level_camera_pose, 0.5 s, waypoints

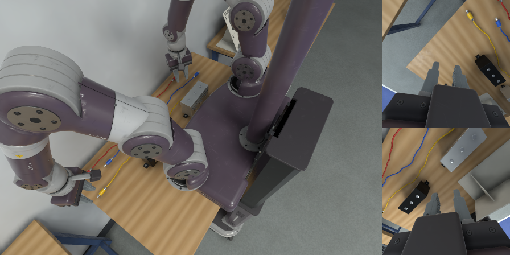R -84 651 645, 1 100 -1, 93 0 36, 30. L -362 632 145, 2 100 0, -2 1 100, 30. Base. Camera 968, -6 86 51, 100 6 0
R479663411501600499593500536030 L409658286502600500498501600030 B500500500

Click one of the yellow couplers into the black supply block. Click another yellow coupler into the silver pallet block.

R483689440500600500598500479030 L392688296501600500442500581030
